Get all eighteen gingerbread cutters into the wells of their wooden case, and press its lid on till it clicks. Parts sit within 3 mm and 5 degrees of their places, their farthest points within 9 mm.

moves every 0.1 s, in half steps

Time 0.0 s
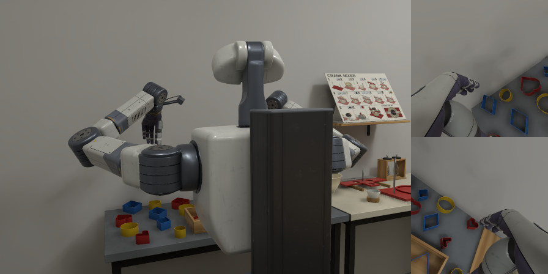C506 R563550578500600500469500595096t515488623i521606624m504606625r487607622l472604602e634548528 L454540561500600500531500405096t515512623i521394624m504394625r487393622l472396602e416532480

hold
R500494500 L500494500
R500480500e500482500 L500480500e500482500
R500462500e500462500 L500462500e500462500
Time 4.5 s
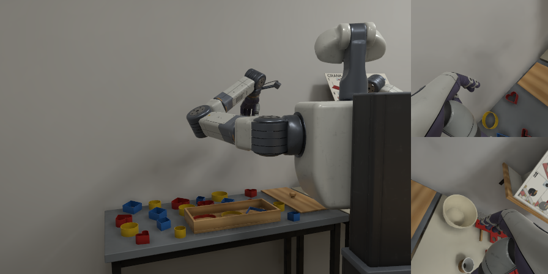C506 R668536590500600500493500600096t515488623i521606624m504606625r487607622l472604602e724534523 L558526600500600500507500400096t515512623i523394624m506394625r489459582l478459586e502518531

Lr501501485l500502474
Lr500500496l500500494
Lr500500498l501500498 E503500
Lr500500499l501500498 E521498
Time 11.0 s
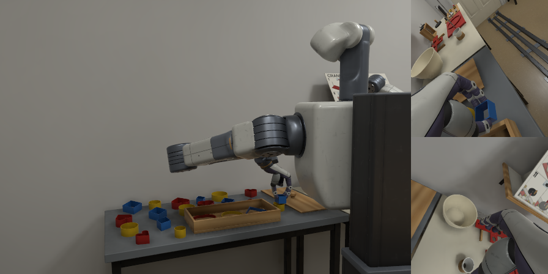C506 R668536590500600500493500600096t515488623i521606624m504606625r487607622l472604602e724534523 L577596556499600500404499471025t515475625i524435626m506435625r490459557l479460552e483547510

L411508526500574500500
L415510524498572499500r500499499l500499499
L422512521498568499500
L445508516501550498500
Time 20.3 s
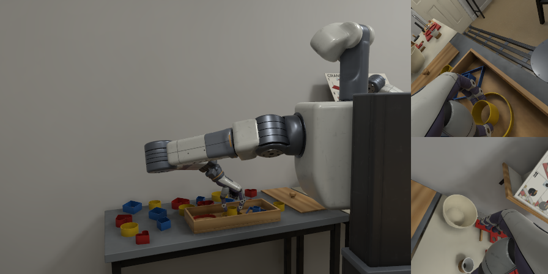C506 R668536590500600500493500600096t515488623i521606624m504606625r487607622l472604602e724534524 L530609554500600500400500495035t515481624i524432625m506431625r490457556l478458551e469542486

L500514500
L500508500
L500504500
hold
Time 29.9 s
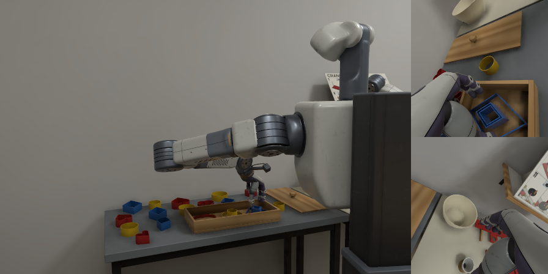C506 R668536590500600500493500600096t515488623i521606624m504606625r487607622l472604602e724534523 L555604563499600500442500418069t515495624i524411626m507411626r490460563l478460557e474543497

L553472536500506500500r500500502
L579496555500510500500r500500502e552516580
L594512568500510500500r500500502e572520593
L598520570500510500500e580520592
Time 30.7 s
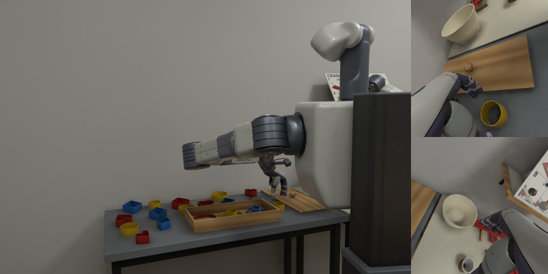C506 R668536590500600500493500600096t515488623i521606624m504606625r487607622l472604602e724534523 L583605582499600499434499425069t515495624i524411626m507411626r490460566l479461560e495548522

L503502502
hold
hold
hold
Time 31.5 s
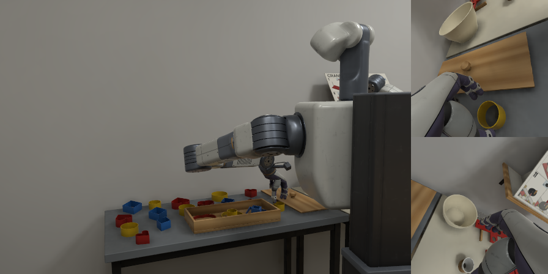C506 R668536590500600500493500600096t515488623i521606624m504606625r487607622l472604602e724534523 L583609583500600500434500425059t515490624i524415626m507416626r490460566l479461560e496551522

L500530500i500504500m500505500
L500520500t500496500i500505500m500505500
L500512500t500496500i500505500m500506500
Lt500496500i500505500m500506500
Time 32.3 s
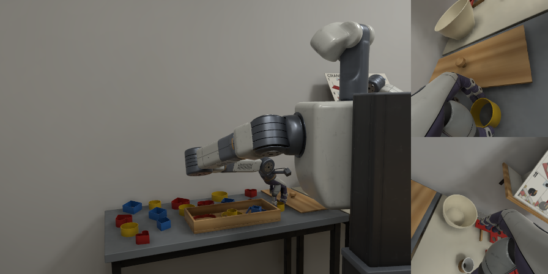C506 R668536590500600500493500600096t515488623i521606624m504606625r487607622l472604602e724534523 L583614583500600500434500425046t515487624i524427626m507424625r490460566l479461560e497553522

Lt501491499i499501499m500505499r500500499l500500499
L500494500t501488499i499502499m499506499r500500497l501500497
L500480500
L497458501i500504500r500500497l501500497
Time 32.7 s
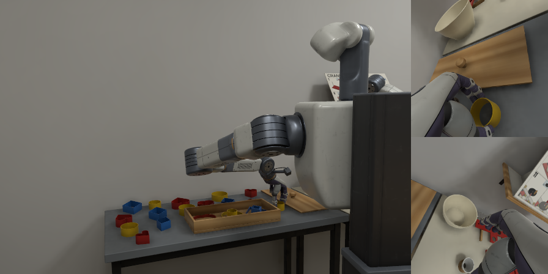C506 R668536590500600500493500600096t515488623i521606624m504606625r487607622l472604602e724534523 L583613583500600500433500425044t515484624i523426625m506426625r490460563l479461557e497553522

L496438499r500500497l500500497
L482428490t500491499
L462432478r500500497l500500498e459458479
L430448464l500499498e437456454
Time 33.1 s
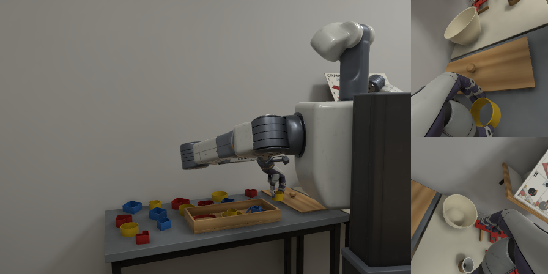C506 R668536590500600500493500600096t515488623i521606624m504606625r487607622l472604602e724534523 L580600581500600500434500425043t515484624i524426626m506426625r490460560l479461554e492547520

L403468450r500499497l500499498e424464428
L390488441
L387500439
L382506438m501506499r499499499l500499499
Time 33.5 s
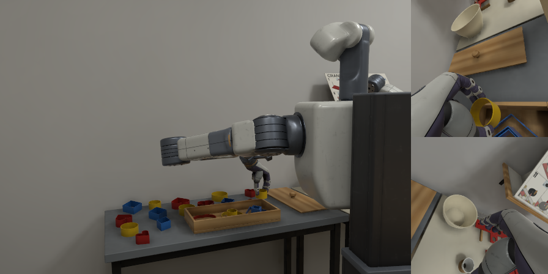C506 R668536590500600500493500600096t515488623i521606624m504606625r487607622l472604602e724534523 L559596570500600500434500425043t515484624i524426626m506426625r490459557l479460552e477540503

L384510439
L389512443
L394512446i499504499r500499499l500499499
L417510458
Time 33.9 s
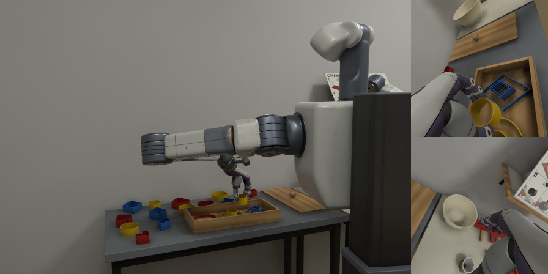C506 R668536590500600500493500600096t515488623i521606624m504606625r487607622l472604602e724534523 L537598558500600500433500425043t515484624i524426626m507426626r490458557l478459551e466535481

L448508474
L476506489
hold
hold
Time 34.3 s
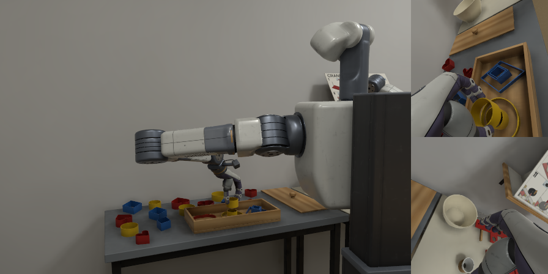C506 R668536590500600500493500600096t515488623i521606624m504606625r487607622l472604602e724534523 L529599555500600500433500425043t515484624i524426625m507426626r490458556l478458551e465532474

hold
hold
L500510500
L498520499
L498532499
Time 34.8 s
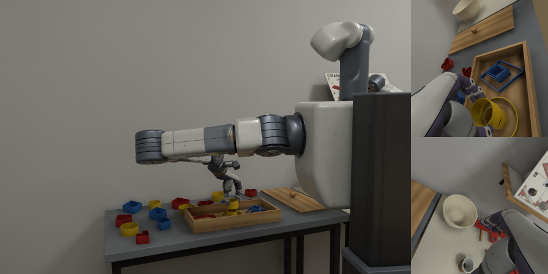C506 R668536590500600500493500600096t515488623i521606624m504606625r487607622l472604602e724534523 L529601555500600500433500425043t515484624i523426625m507426626r490458556l478458551e465533474

L500536500
L500536500
L500532500
L500528500
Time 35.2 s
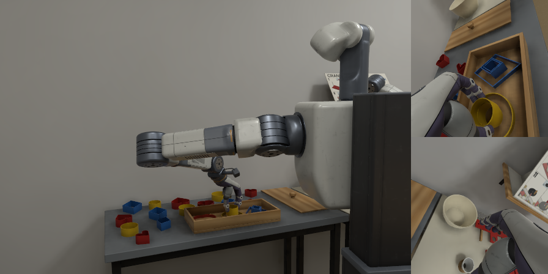C506 R668536590500600500493500600096t515488623i521606624m504606625r487607622l472604602e724534523 L529608555500600500433500425043t515484624i523426625m507426626r490458556l478458551e465535475

L500522500
L500514500
L500508500
hold
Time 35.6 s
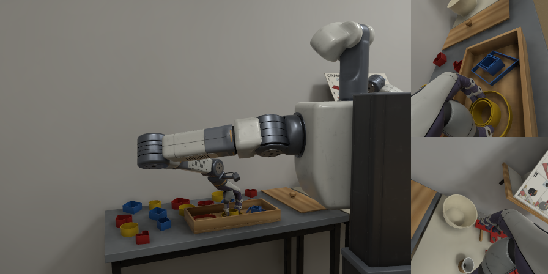C506 R668536590500600500493500600096t515488623i521606624m504606625r487607622l472604602e724534523 L529611555500600500433500425043t515484624i523426625m507426626r490458556l478458551e466536476

hold
L500502500t500493500i500503500m500504499r500499500
Lt500498500i500501500m500502500
Lt500501500i500499500m500499500r500501500
Lt500503500i500496500m500497500r500501500
L500500500t500505500i500495500m500495500
L500496500t500511500i500488500m500487500r500501504l500502504
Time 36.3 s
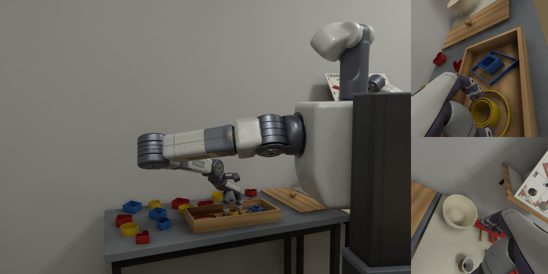C506 R668536590500600500493500600096t515488623i521606624m504606625r487607622l472604602e724534523 L529611555500600500433500425050t515488625i524423626m507423626r490458556l478458551e466536476

L500484500t500506500m500490500l500501503
L498472499r500501507l501502506
L498458499l501500503
L493448500r500500504l500500503
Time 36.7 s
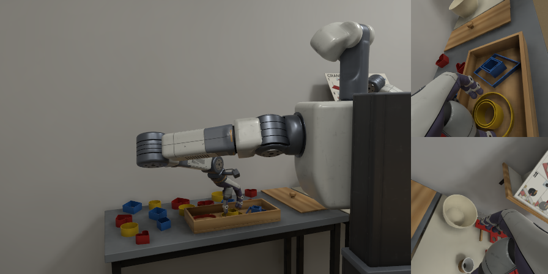C506 R668536590500600500493500600096t515488623i521606624m504606625r487607622l472604602e724534523 L529606554500600500433500425066t515494625i524413626m507413626r490460563l479460556e465535475

L469452496500504500500r500500502l500500502
L443464487500508500500r500500502
L412480480500512500500
L391492475500514500500l500500501
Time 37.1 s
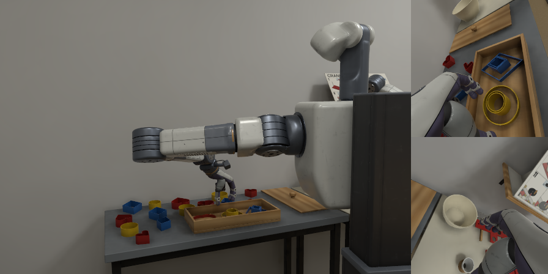C506 R668536590500600500493500600096t515488623i521606624m504606625r487607622l472604602e724534523 L519599552500600500430500429066t515494625i524413626m507413626r490460565l478460558e464530467

L377500474500514500500
L376502475500516500500l501501501
L377504474500516500500
L377508474500516500500
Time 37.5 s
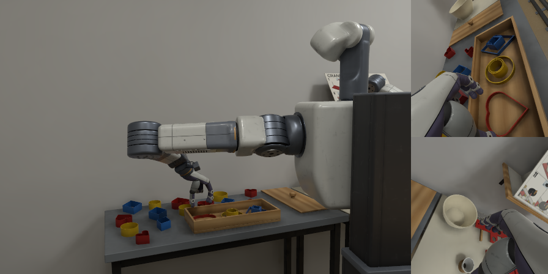C506 R668536590500600500493500600096t515488623i521606624m504606625r487607622l472604602e724534523 L495599547500600500423500436066t515494625i524413626m507413626r490460566l479461560e463525458

L377514474500516500500
L379520475499516502500
L386524475499516502500
L403522479501514503500
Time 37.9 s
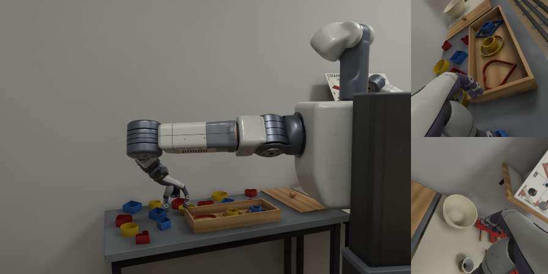C506 R668536590500600500493500600096t515488623i521606624m504606625r487607622l472604602e724534523 L471602542500600500417500445066t515494625i524413626m507413626r490460566l479461560e463525458

L433518485502510501500
L462512491500506500500
L483506496
hold
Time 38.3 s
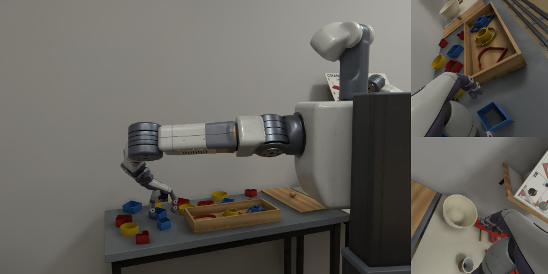C506 R668536590500600500493500600096t515488623i521606624m504606625r487607622l472604602e724534523 L461605540501600500414501449066t515494625i524413626m507413626r490460566l479461560e463527460

L499500502
hold
hold
L502512501t500496500i500504500m499505500
L502526501499502502500
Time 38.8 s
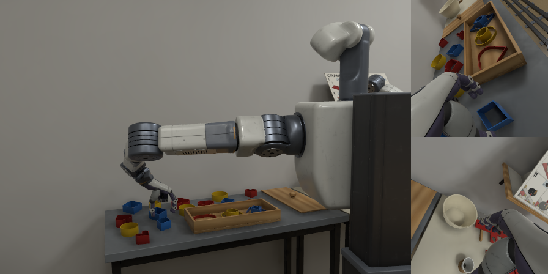C506 R668536590500600500493500600096t515488623i521606624m504606625r487607622l472604602e724534523 L461605540500600500414500449065t515493625i524414626m507414626r490460566l479461560e463527460

L502538501t500496500i500504500m500505500
L499538502t500497500i500504500m500505500
L500530500t500496500i500505500m500506500
L500520500i500505500m500506500
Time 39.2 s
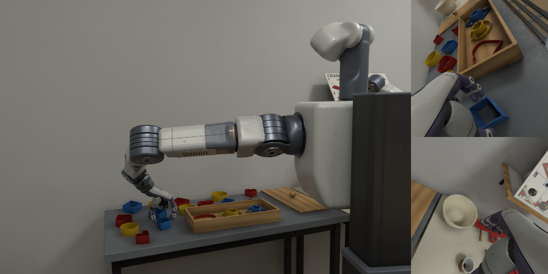C506 R668536590500600500493500600096t515488623i521606624m504606625r487607622l472604602e724534523 L461612540500600500414499450053t515489625i524419626m506421626r490460566l479461560e464529463

L501512498t500496500i500505500m500506500
Lt500496500i500505500m500506500
L500502500t500496500i500505500m500506500
Lt500500499i500506500m500501500
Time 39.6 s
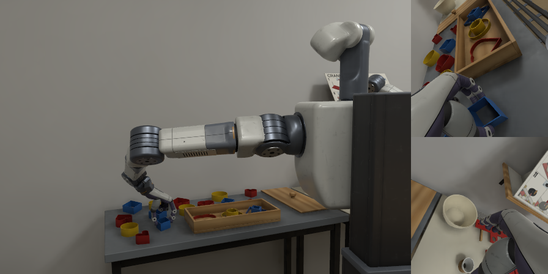C506 R668536590500600500493500600096t515488623i521606624m504606625r487607622l472604602e724534523 L461614540500600500414499450044t515485625i524426626m506427626r490460566l479461560e464530463

Li500506500
Lt500498500i500501500m500502499
Lt500492500i500501500m500505499r500500499l500500499
L500494500t501488499i499503499m500506498r500500497l500500497
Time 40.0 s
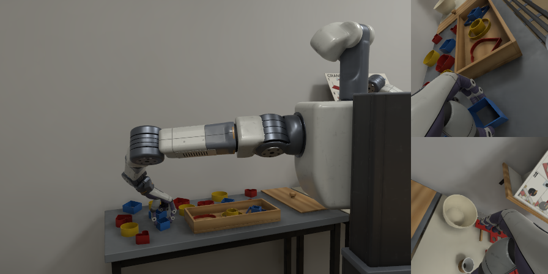C506 R668536590500600500493500600096t515488623i521606624m504606625r487607622l472604602e724534523 L461614540500600500414499450043t515486624i524428626m506428626r490460566l479461559e464530463

L500480500l501500497
L500460500t501489499i499505499m500507498r500500497
L504438501r500500497l501499497
L518430505500498500500t500490499i500505499
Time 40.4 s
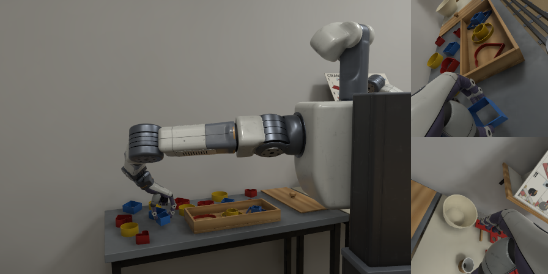C506 R668536590500600500493500600096t515488623i521606624m504606625r487607622l472604602e724534523 L461607540499600500414499450041t516485624i523428626m506429625r490460562l480461556e463528461

L544430511501494498500r500500497l500500498
L572446518501490498500m500506499r500500497l500500498
L601466526500488500500
L619488529500486500500
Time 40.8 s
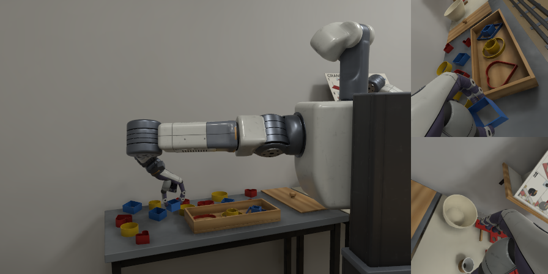C506 R668536590500600500493500600096t515488623i521606624m504606625r487607622l472604602e724534523 L474596543500600500417500445041t515485624i524429625m507429626r491460559l479460553e463524457

L625498530500484500500r499499498l500499499
L625500530501484498500
L627500532501484498500
L623498529501484498500r500499499l500499499
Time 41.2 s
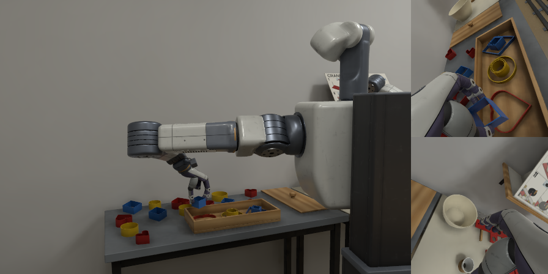C506 R668536590500600500493500600096t515488623i521606624m504606625r487607622l472604602e724534523 L499596549499600500423499436041t515485624i524429625m507429626r490459557l479459552e463526459

L625500530498484499500
L625502530498484499500
L627502532501484498500r500498499e508534569
L625504530501484498500e516534582
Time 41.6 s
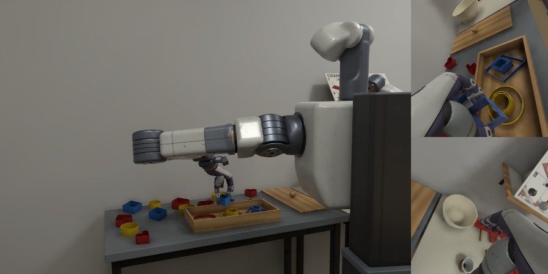C506 R668536590500600500493500600096t515488623i521606624m504606625r487607622l472604602e724534523 L524596555500600500430500428041t515485624i524429625m507429626r490458556l478458551e464533471

L625508530500484500500
L619512529500484500500
L610514527500486500500
L585510522501488498500
